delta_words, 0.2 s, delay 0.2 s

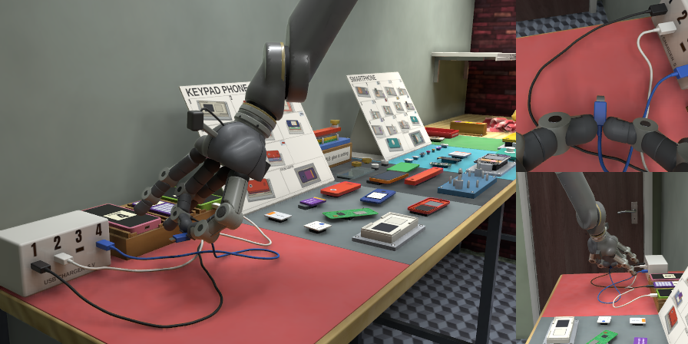R -100 255 731, -51 81 -30, -58 -6 81, 4, tips 0 -17 159, 30 94 176, 0 11 161, -30 95 176. Camera 1161, 0 22 98, 100 -1 0

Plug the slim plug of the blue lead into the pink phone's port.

R left 10 down 1 away 36 tipnear 1 cw 32 close 4t500516489m500474482r500500500
